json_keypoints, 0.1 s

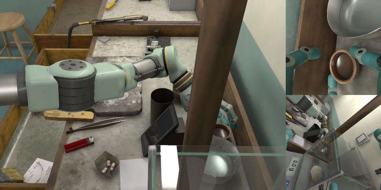R 484 -109 1139, 25 96 -14, 94 -20 29, 142, tips 0 -82 147, 71 41 147, -71 41 147. L 747 393 822, 65 -49 -57, -75 -52 -41, 58, tips 0 39 147, 28 -16 146, -34 -21 147. Camera 539 -103 1370, -1 75 -66, 100 2 0
{"right": {"points": [453.9, -223.9, 1155.9, 408.1, -92.7, 1115.3, 559.7, -125.3, 1162.5], "thumb": [0.0, -81.8, 146.7], "index": [70.7, 40.8, 146.7], "middle": [-70.7, 40.8, 146.7]}, "left": {"points": [668.9, 452.0, 891.1, 718.1, 372.4, 806.5, 776.6, 413.0, 838.2], "thumb": [0.0, 39.0, 146.6], "index": [27.6, -15.9, 145.5], "middle": [-33.9, -21.5, 146.5]}}

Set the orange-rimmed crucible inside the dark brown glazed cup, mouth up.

{"right": {"points": [453.8, -224.0, 1155.8, 408.1, -92.7, 1115.2, 559.6, -125.4, 1162.6]}, "left": {"points": [669.2, 451.0, 891.1, 723.8, 375.2, 809.5, 771.3, 408.1, 835.2], "thumb": [0.0, 33.5, 145.6], "index": [27.9, -15.4, 145.4], "middle": [-28.8, -13.5, 145.5]}}
